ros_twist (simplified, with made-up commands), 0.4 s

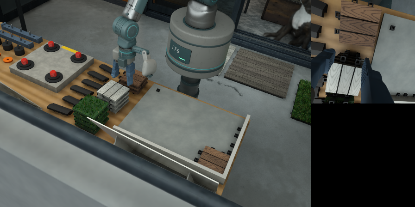R 572 67 106, -3 8 -100, -21 97 8, 66. Base. Camera 1240 804 919, -55 -48 -68, -71 70 8

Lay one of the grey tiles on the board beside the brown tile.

twist: {linear: {x: 0.007, y: -0.005, z: -0.058}, angular: {x: 0.00, y: 0.00, z: 0.00}}
gripper: {position: 0.066}
cmd_vel: {linear: {x: 0.000, y: 0.000}, angular: {z: 0.000}}
